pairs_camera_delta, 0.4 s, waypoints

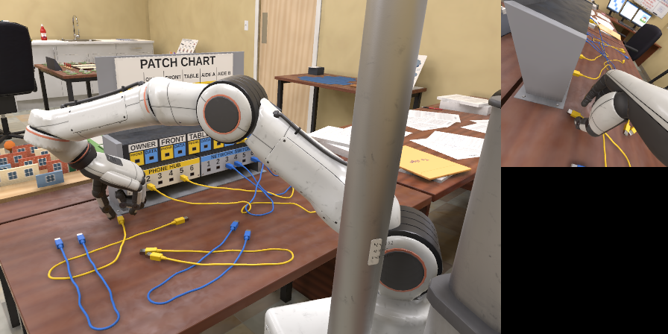R -332 113 1000, -11 85 51, 88 -15 44, 17, tips 22 39 176, 22 93 178, 9 62 105, -14 58 94, -31 55 84. Base. Camera 508, 2 -93 -36

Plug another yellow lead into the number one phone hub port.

position x=-1 y=+6 z=+7 rotation rx=+0.0 ry=+0.5 rz=+0.1 grip=-1 thumb thumb_x=+0 thumb_y=+0 thumb_z=+0 index index_x=+0 index_y=+0 index_z=+0 middle middle_x=+0 middle_y=+0 middle_z=+1 ring ring_x=+0 ring_y=-1 ring_z=+0 little little_x=+1 little_y=+0 little_z=+0 | base forward=+0 left=+0 turn_left=+0.0
